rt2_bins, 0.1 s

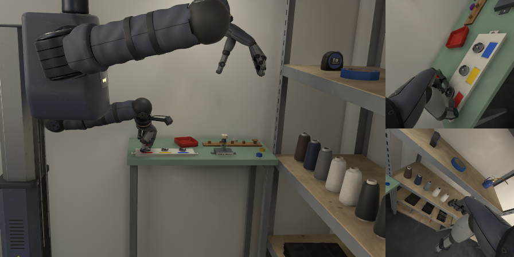R 509 14 379, 0 0 -100, 100 0 0, 96, tips 15 -12 123, 21 106 124, 4 106 125, -13 107 122, -28 104 102. L 228 399 10, -16 5 -99, -30 -95 0, 23, tips 16 -20 106, 16 -73 108, 6 -43 74, -9 -40 66, -21 -39 60. Base. Camera 300 -1188 511, 6 97 -25, 100 -6 4

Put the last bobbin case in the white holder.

0 128 128 128 128 128 128 0 128 128 128 128 128 128 128 128 128 128 128 128 128 128 128 128 128 128 128 128 128 216 128 128 128 128 128 128 128 128 128 128 128 128 128 128 128 128 128 128
